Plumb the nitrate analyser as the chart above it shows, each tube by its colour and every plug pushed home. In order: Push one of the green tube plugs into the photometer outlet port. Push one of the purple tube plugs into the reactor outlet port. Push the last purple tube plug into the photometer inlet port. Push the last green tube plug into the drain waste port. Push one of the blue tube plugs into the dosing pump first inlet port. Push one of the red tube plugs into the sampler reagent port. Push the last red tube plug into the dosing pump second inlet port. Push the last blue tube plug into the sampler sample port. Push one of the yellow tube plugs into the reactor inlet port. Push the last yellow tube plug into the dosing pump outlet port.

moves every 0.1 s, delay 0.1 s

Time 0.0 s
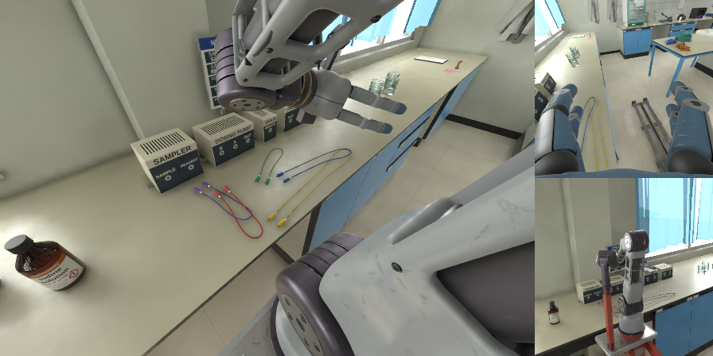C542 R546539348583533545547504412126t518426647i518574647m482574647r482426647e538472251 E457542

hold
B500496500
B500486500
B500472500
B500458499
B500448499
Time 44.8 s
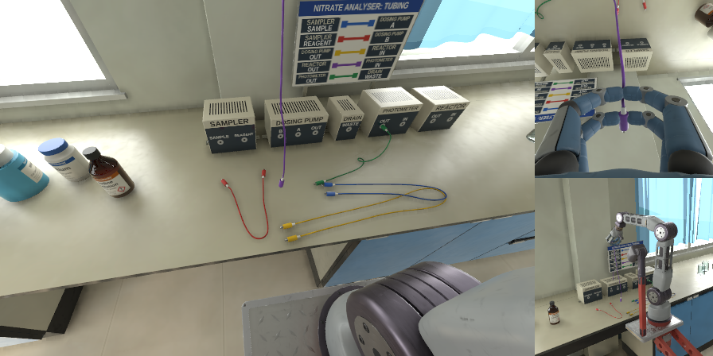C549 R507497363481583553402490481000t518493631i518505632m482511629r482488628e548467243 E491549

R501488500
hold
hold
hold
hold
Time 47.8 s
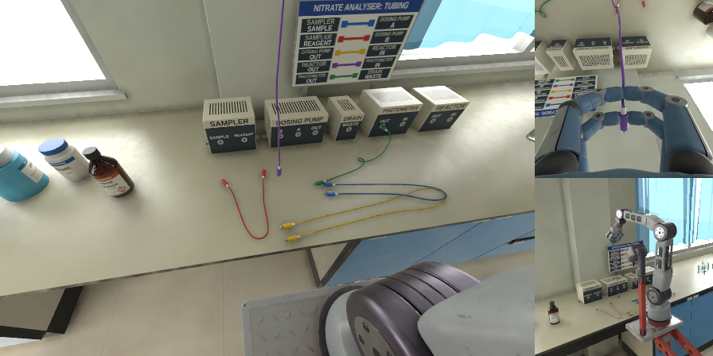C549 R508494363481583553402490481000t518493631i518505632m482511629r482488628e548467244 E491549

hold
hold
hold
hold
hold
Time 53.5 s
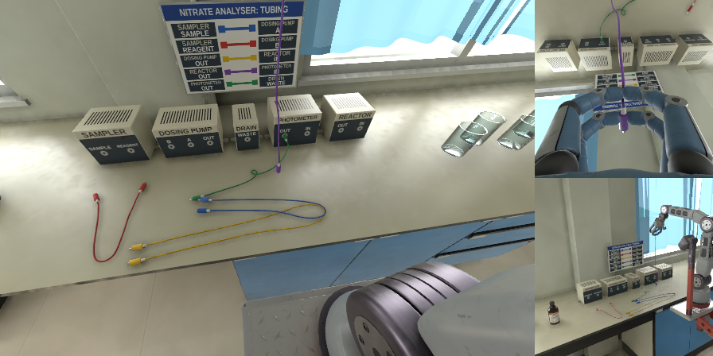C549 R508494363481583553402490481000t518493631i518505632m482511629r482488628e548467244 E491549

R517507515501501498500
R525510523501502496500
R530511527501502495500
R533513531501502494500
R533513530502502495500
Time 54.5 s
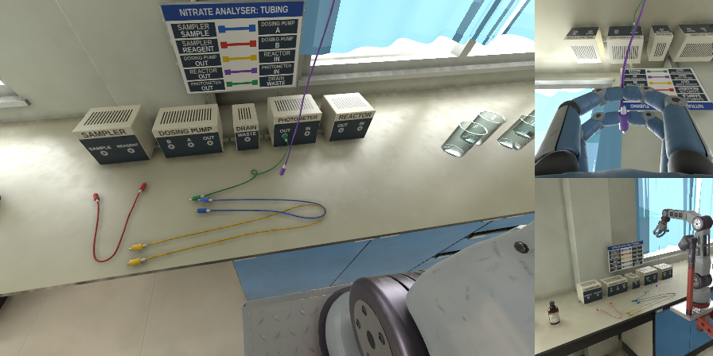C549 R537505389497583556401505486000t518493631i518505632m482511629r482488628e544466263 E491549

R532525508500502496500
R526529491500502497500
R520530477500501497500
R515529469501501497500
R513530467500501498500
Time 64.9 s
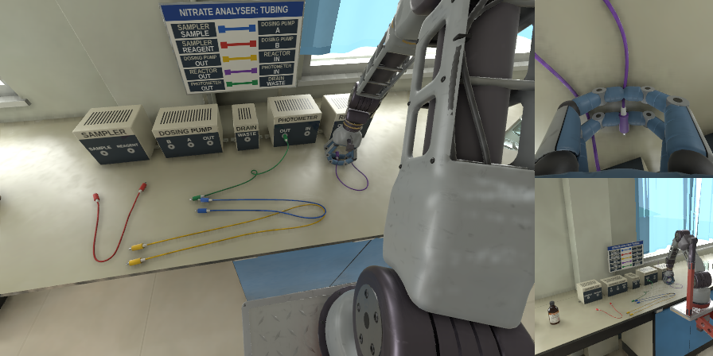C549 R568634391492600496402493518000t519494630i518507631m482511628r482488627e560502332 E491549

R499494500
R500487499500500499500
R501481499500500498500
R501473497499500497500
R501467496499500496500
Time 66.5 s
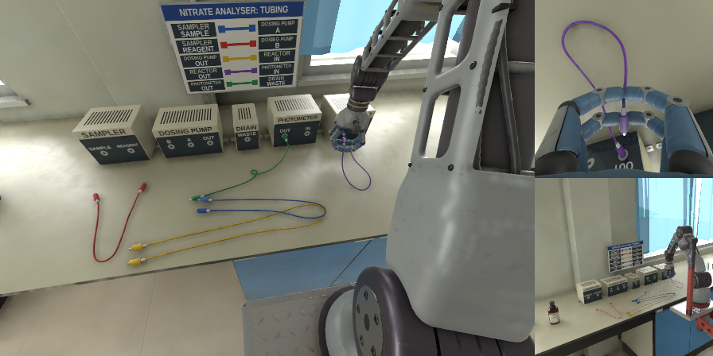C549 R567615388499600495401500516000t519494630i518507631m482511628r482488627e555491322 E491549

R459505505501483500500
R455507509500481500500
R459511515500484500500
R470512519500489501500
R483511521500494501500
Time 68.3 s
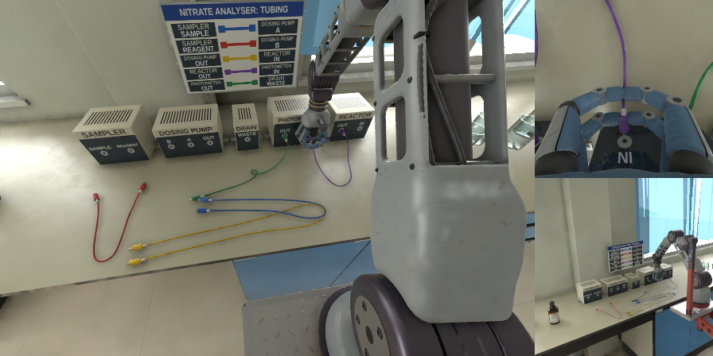C549 R543622401501600493401500485000t519494630i518506631m482511628r482488627e543501333 E491549

R499501506
R499500505
R499499505
R499499505
R499499507
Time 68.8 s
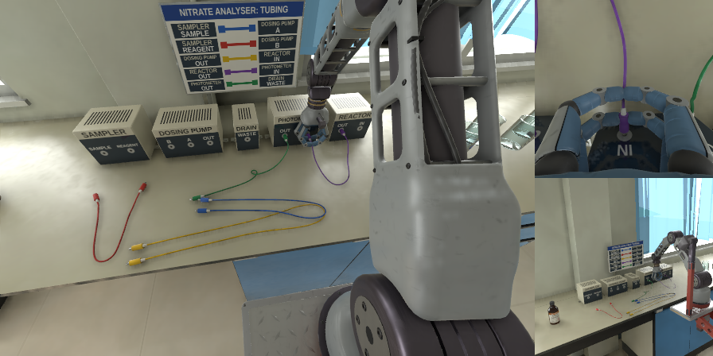C549 R543623404501600493401500485000t519494630i518506631m482511628r482488627e542502334 E491549

R499499509
R498499511
R498498512
R498498513
hold
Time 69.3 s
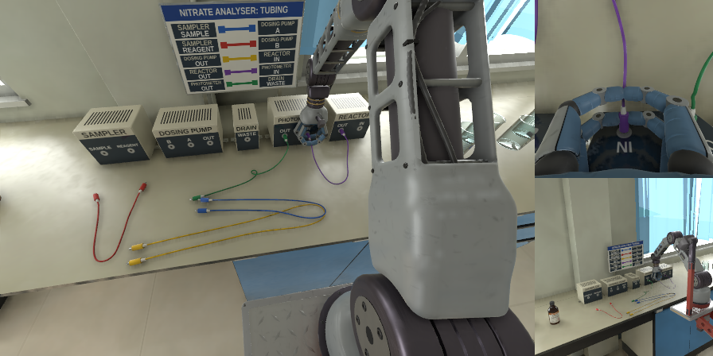C548 R542623406501600493401500485000t519494630i518506631m482511628r482488627e542504335 E491549

Rt499523479i500466465m500468473r500532475
R499499506t499515486i500475477m500476483r500524484
R500499503t500497497i500498494m500496497r500504498
R500499502t500483500i500517500m500512502r500489503
R500499501t500481501i500521500m500515502r500486503
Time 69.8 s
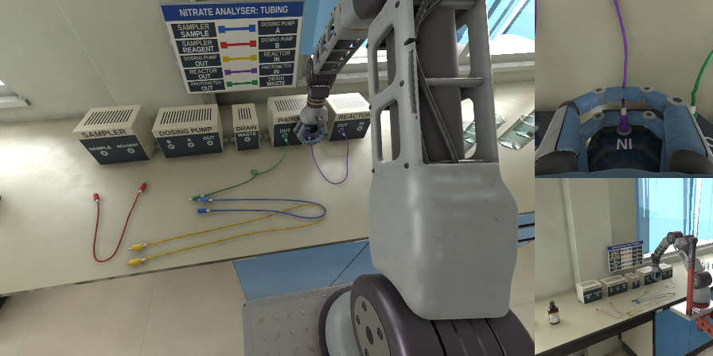C549 R542622406501600495401500485000t519491629i518506629m482512629r482487628e542503335 E491549

R500500500t500484502i500519502m500516502r500485503
Rt500494501i500508501m500507501r500493501
Rt499500500m500501500r500499500
R500500499t500501500
Rt500501500
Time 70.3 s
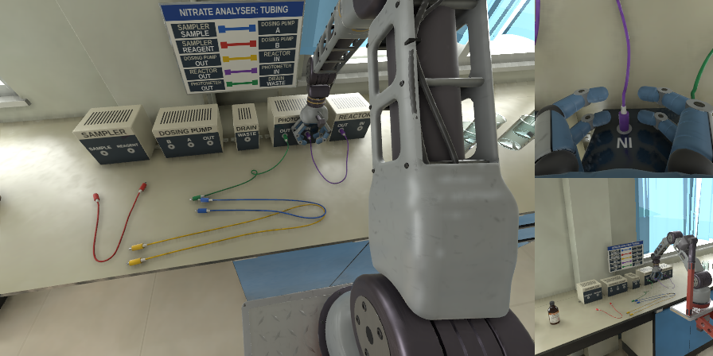C549 R542622406501600494401500485035t518474631i518526631m482526631r482474631e542503335 E491549

hold
R500499500t500502500i500498500m500498500r500502500
R501491497
R501480493t500507497i500489496m500489496r500511496
R501469487500499500500t500500499i500499500m500499500r500501500
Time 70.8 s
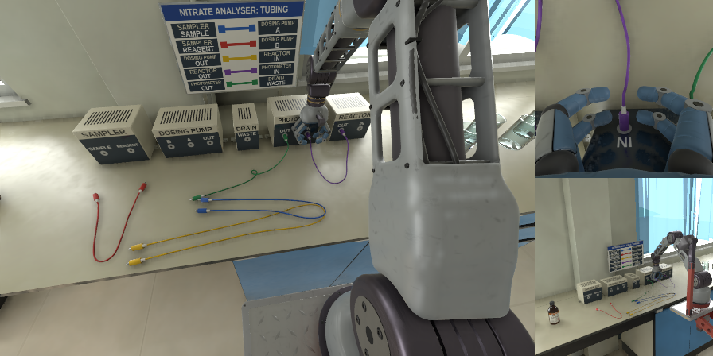C549 R543620405501600494401500485031t519476631i518524630m482524630r482476631e543500332 E491549

R498464483500497500500t500499500i500499500m500499500r500501500
R488465477500491501500t500507497i500488495m500488495r500512495
R477473473500484501500t500500501i500501501m500500501r500500501
R466484470499477500500t500500502i500503502m500503502r500497502
R459494470499473500500t500497502
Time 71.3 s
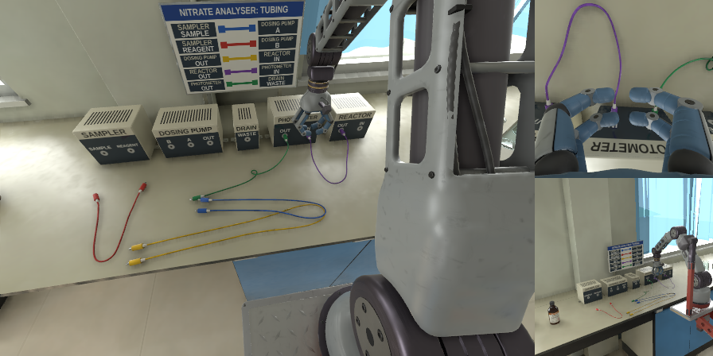C549 R536604393502600495405500468020t519480629i518516629m482516629r482484629e539488318 E491549

R455499470500471500500
R455500469500471501500
R455500469500471501500
R456500469500471501500
R456500470500471500500
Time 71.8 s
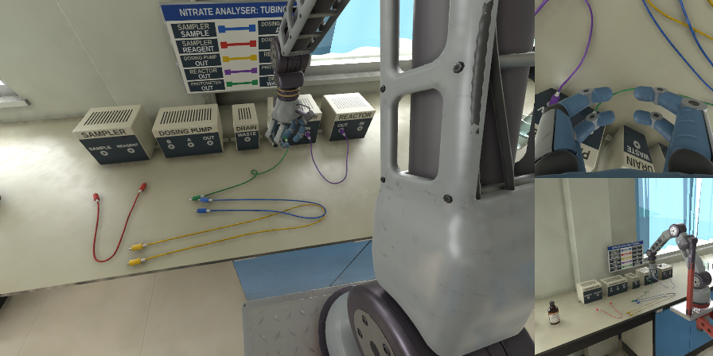C549 R512603377504600496434500425026t519479630i518521631m482521631r482479631e528482308 E491549

R456500470499471500500
R456500470499471501500
R456500470499472501500
R457503470500476501500
R459508472500480500500
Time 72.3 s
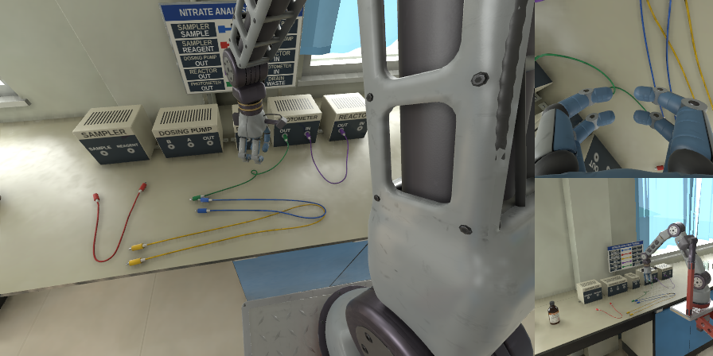C549 R489603362506600499481500402026t519479630i518521631m482521631r482479631e518480299 E491549

R462512474500485500500
R465516476499489500500
R469518478499494501500
R471519480500497501500
R477517484
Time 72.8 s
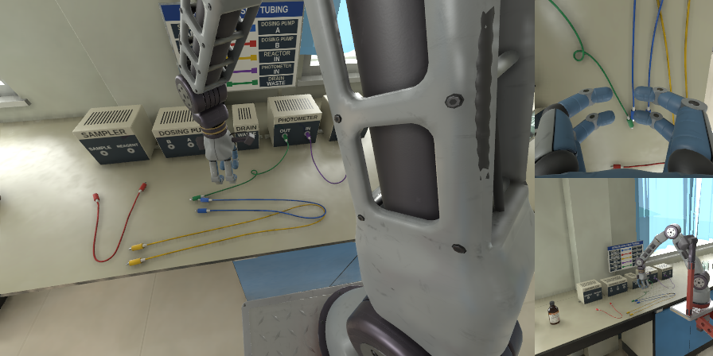C549 R470611349506600500503500400026t519479630i518521631m482521631r482479631e507483298 E491549

R482513488
R491508494
hold
R500500500
hold
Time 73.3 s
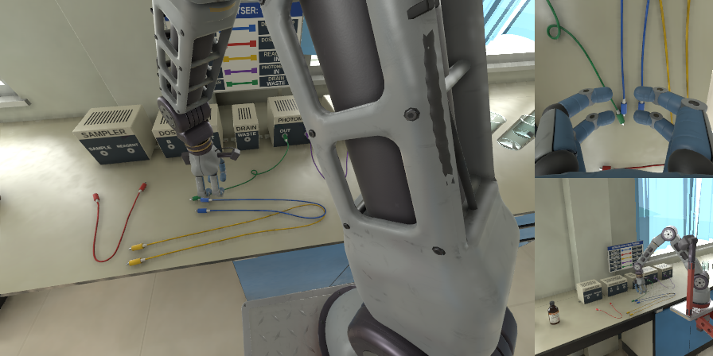C549 R463616345506600500503500400026t519479630i518521631m482521631r482479631e503485298 E491549

R501501500t500503500i500498500m500498500r500502500
R503507500i500498499m500498499r500502499
R506515501500499499500t500504499i500495498m500495498r500505498
R509521501500499495500t500499500i500499500m500500501r500501500
R510523501500499490500t500501499i500497499m500497499r500503499
R507521500501499485500t500500501i500501501m500500501r500499501
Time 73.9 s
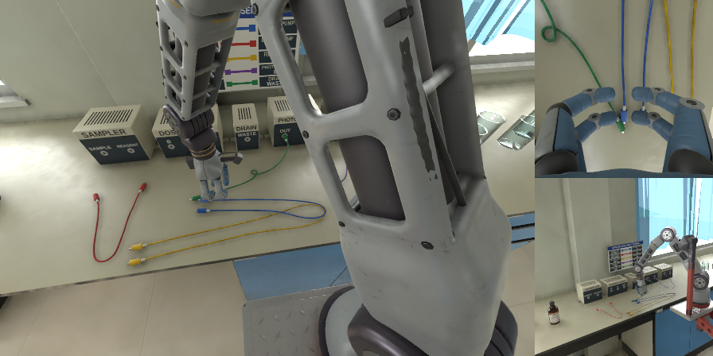C549 R466622345511599500504500400020t519481630i518517630m482518630r482482630e499489302 E491549

R505518501502499481500t500501500i500498500m500498499r500502500
R503515500502499484500t500500501i500501501m500501501r500499501
R502514500501499490500t500501501i500499501m500499501r500501501
R501512500t500505501i500496501m500496501r500504501
R500511500t500505500m500495500r500505500
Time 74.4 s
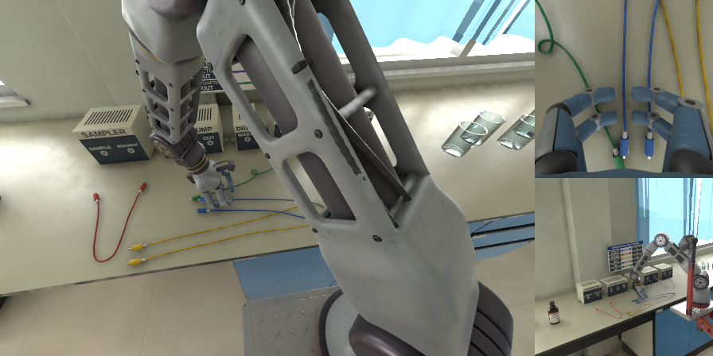C549 R469631345534594502505500400018t519483631i518517631m482517631r482483631e488498305 E491549

Rt500505500i500495500m500495500r500505500
R500503500t500504499i500495499m500495500r500505500
Ri500495500m500496501r500504501
Rt500503500i500495500m500496501r500504501
Rt500503500i500495500m500496501r500504501
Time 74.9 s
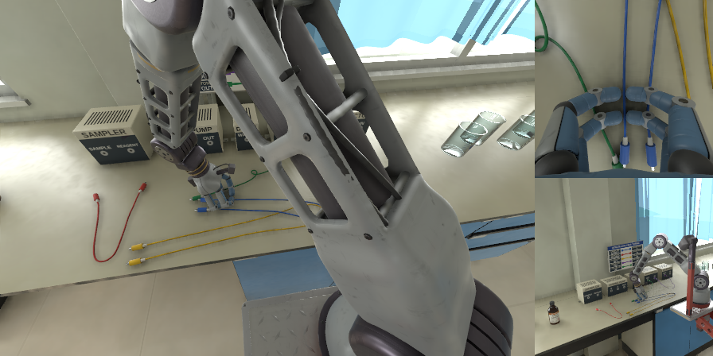C549 R469633346534594502506500400003t519490630i518509631m482509630r482491630e488499306 E491549

Rt500504500i500495500m500496501r500504501
Rt500504500i500495500m500495500r500505500
Rt500504500i500494500m500495500r500505500
Rt500505500m500499500r500501500
Rt500506498
Rt500505498i500496497
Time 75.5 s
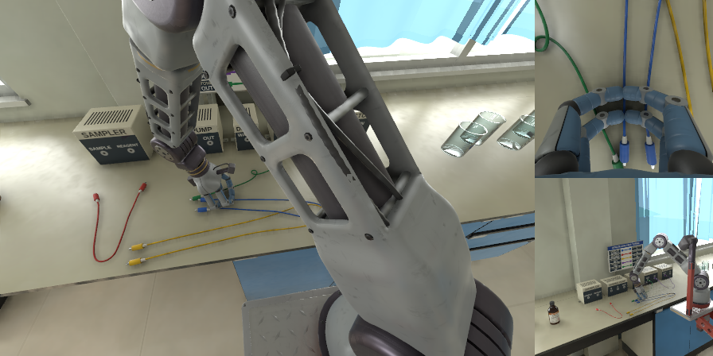C549 R469632346534594502506500400000t519494633i518505633m482508631r482492631e488498306 E491549

R501502499t500504496i500492495m500495498r500505498
R505500500t500506495i500489493m500492496r500508496
R511497500t500508494i500486491m500489494r500511494
R518497501
R523498502
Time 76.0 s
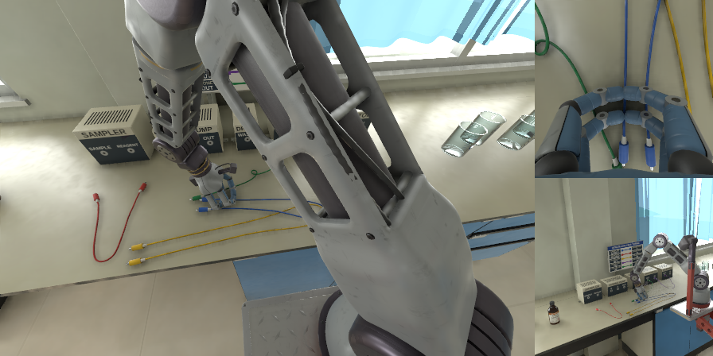C549 R472632345534594502506500400000t519494632i518505632m482508631r482493631e490497306 E491549

R527500503
R526500503t500507495
R521502503t500502496i500494494m500495496r500505496
R514503501t500491500i500507497m500506499r500493499
R507503500t500485501i500517499m500514500r500486500
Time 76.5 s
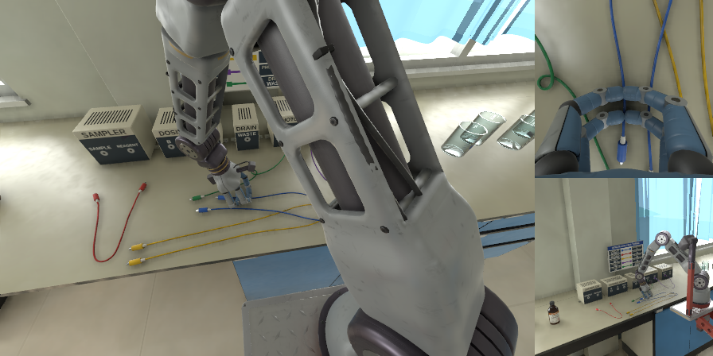C549 R484632347534594502506500400000t519493631i518505631m482508630r482492630e496494308 E491549

Rt500485502i500517501m500515501r500485501
Rt500491500i500512501m500511501r500489501
Rt500497499m500508501r500492501
R500498500r500494501
R499495500t500500499m500504501
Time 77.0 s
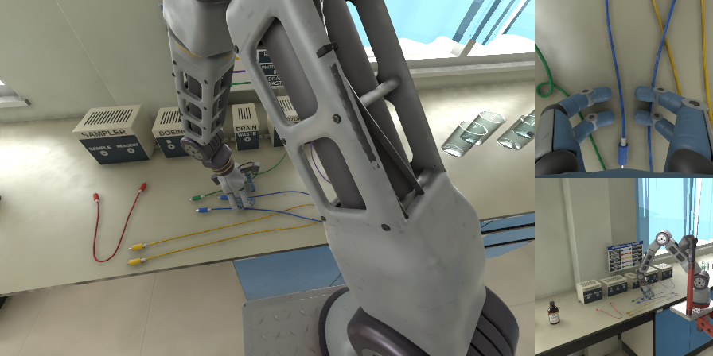C549 R485632347534594502506500400029t519477631i518522631m482523630r482477630e496494308 E491549

R497488500499500504500m500500501r500499500
R493483500499500509500m500498500r500502500
R487478500499500515500r500503500
R481477499499501518500
R481480499499501516500
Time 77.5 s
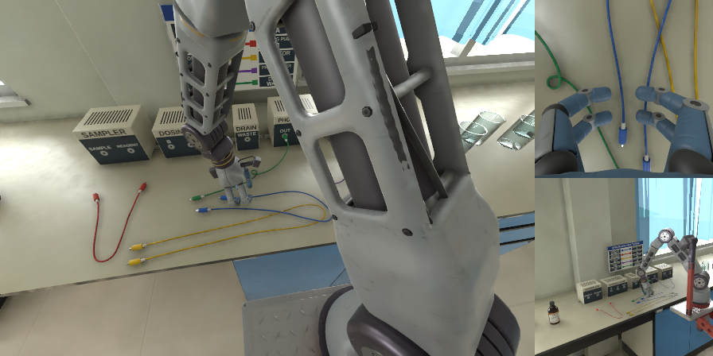C549 R481624347519598501506500400029t519477631i518523631m482523631r482477631e505486302 E491549

R484486499499500512500
R490493500
R496497500
R499500500
hold
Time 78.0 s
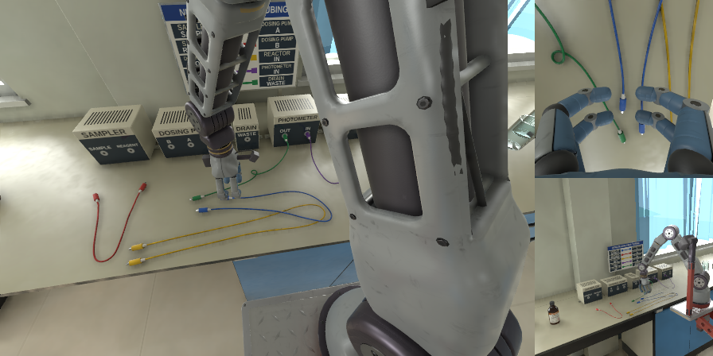C549 R475619346505600500505500400029t519477631i518523631m482523631r482477631e508484300 E491549

R498500500t500501500i500499500m500498500r500501500
R489500500500497500500t500501499i500497499m500497499r500503499
R477501500500493501500t500505497i500490496m500491496r500509496
R465501500500489500500t499500500i500498500m500499500r500501500
R455501500500487500500t500499501i500502501m500502501
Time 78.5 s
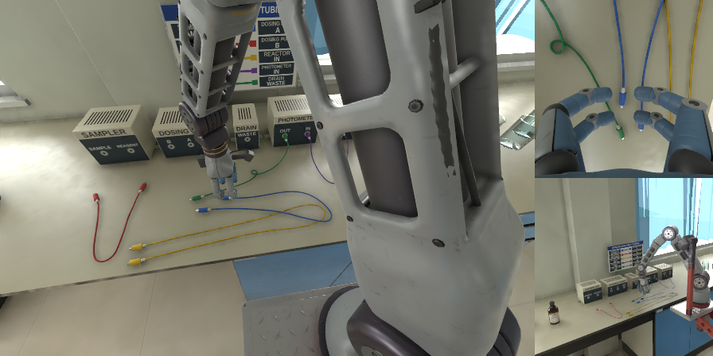C549 R468619346505600501512500401021t519480629i518517629m482518629r482483628e503486300 E491549

R451501500499486500500r500496502
R453501500499486501500t500500501
R461500500500489501500
R471500500500492501500
R485500500
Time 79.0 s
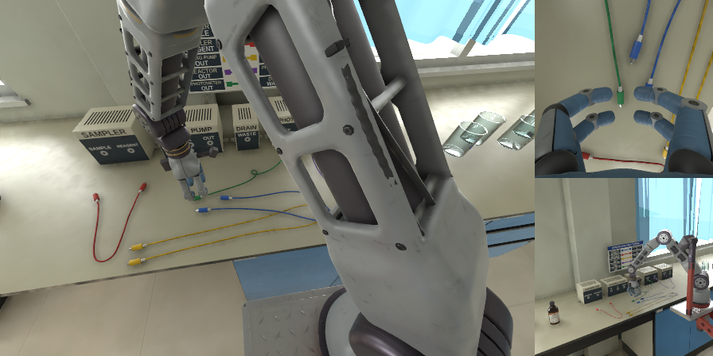C549 R445619347505600501534499406026t518479631i518521630m482521630r482479630e492493300 E491549

hold
hold
R500500500
R501501500t500503500i500498500m500499500r500501500
R506508502498501499500t500503499i500498499m500498499r500502499
R512516504496502498500t500508496i500489495m500489495r500511495
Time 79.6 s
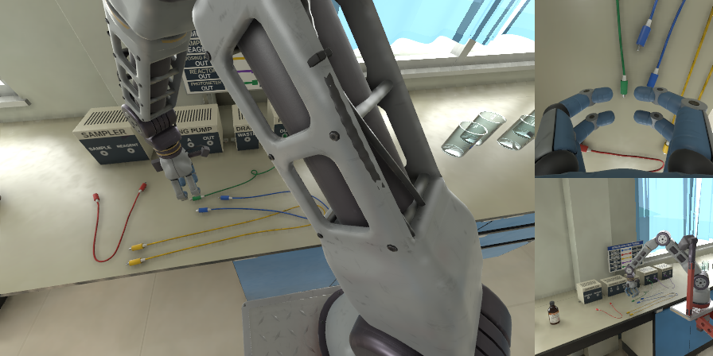C549 R443620347504600501536499407023t518481631i518520630m482521630r482479630e491494301 E491549

R515522505496503498500t500501500i500498500m500498500r500502500
R514522504496503498500t500503499i500495498m500495498r500505498
R510521503497502499500t500497502i500504503m500503503r500497503
R506518502t500499501i500501502m500501502r500499502
R502515500t500502501i500497502m500498502r500502502
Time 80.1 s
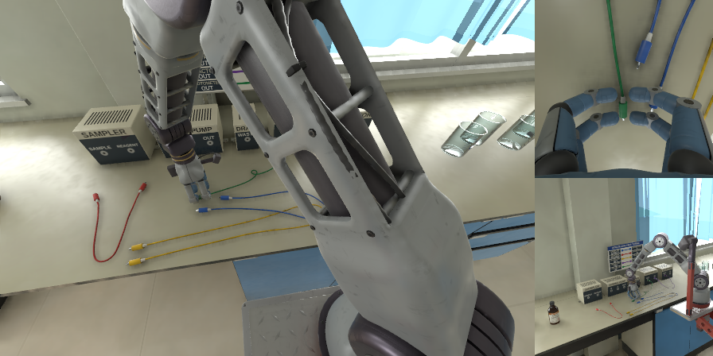C549 R449631349507600494532492406016t518484630i518515629m482516629r482484629e489499308 E491549

R501513500t500505501m500496501r500504501
R500507500t500505500i500495500m500495500r500505500
Rt500504500i500495500m500499500r500499501
Rt500504500i500495500
R501504499500500499500i500495500m500501500
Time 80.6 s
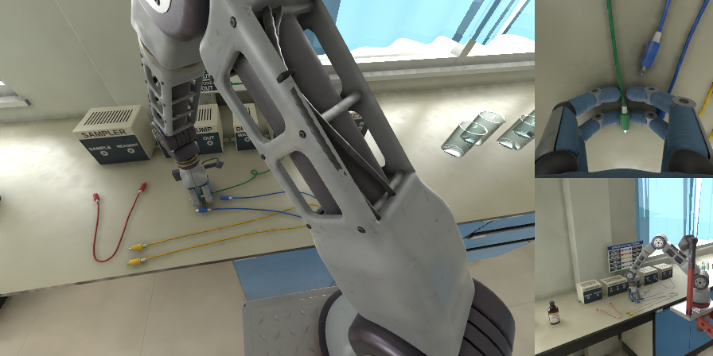C549 R449634349506600494532493406004t518489631i518510631m482514631r482487629e488501309 E491549

Rt500504500i500495500
Ri500494500r500498502
Rt500504500i500494499
Rt500505496i500491494m500492496r500506498
Rt500515489i500477482m500477485r500520488
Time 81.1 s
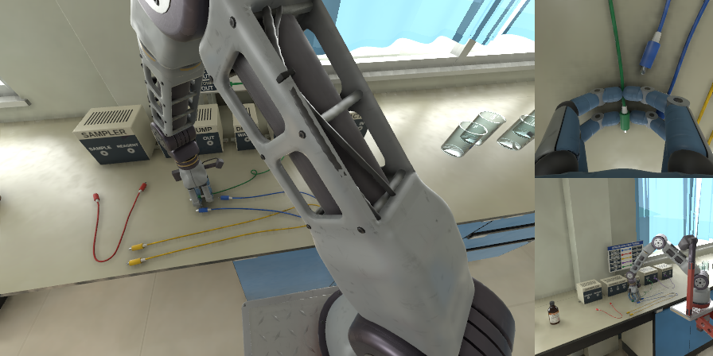C549 R449634349507600495532493406000t518491631i518507632m482515631r482487629e488501309 E491549

Rt500522480i500468467m500467472r500530475
Rt500524479i500466464m500467470r500532473
Rt501522481i500468467m500468472r500532475
Rt501521483i500470469m500468473
R500502499
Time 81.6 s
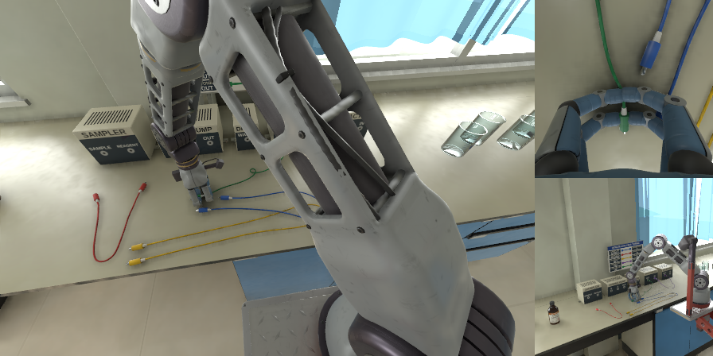C549 R449634349507600495532493406000t518495628i518503628m482511628r482489627e488501309 E491549

R500498499
R501494499t501521482
R500487499501500500500
R500481500503500501500
R500473500504500501500i500468468
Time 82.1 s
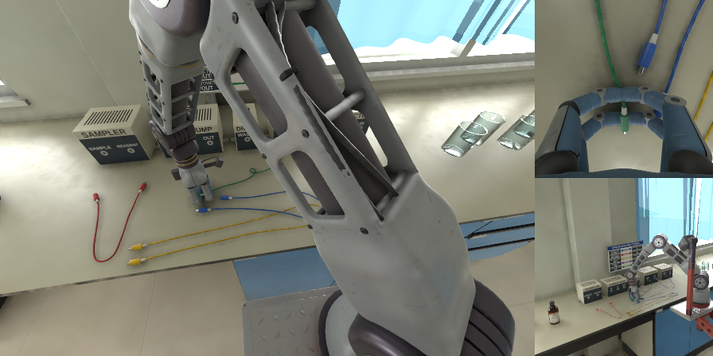C549 R450631349507600496532494405000t519495628i518504629m482511628r482489627e490497307 E491549

R500468500503500501500t499521482
R499467500503500501500
R500473501503500501500
R500485500t500522481m500467473
R500495500i500467466
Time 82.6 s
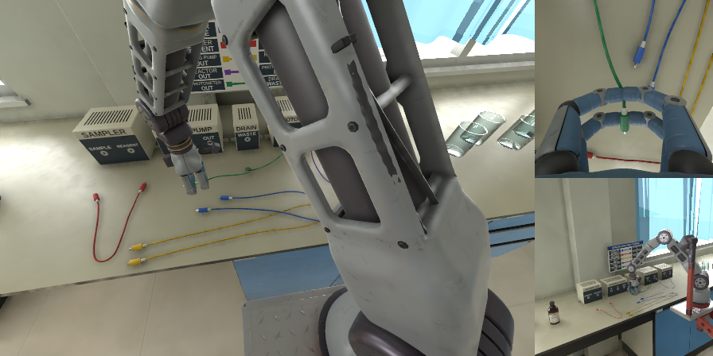C549 R450616349504600502532500405000t518495629i518504630m482511628r482489627e496489300 E491549

Ri500467465r500532474
Rm500467472
hold
hold
R504495504500506500500
R510489508500513500500
